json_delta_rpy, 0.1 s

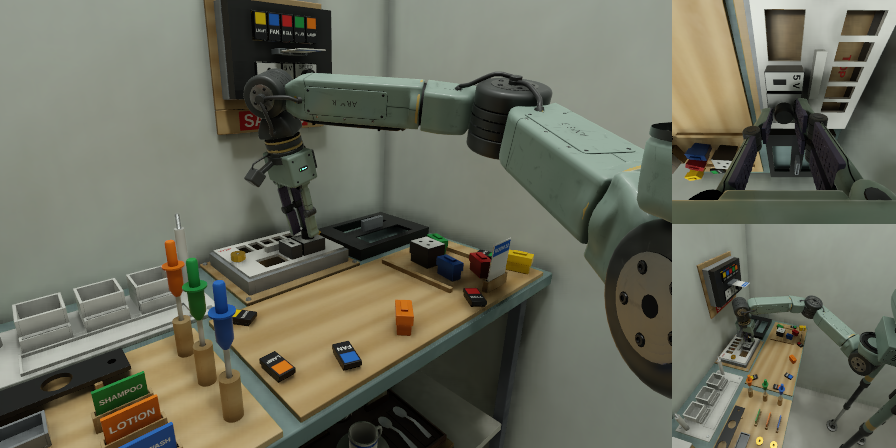R 825 -14 92, 3 -24 -97, 99 12 0, 29. Base. Camera 174 327 343, 80 -50 -32, -54 -84 -1

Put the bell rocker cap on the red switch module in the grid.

{"arm": {"position": {"x": -2.7, "y": -1.3, "z": 6.1}, "rotation": {"roll": 0.0, "pitch": 0.0, "yaw": 0.5}}}
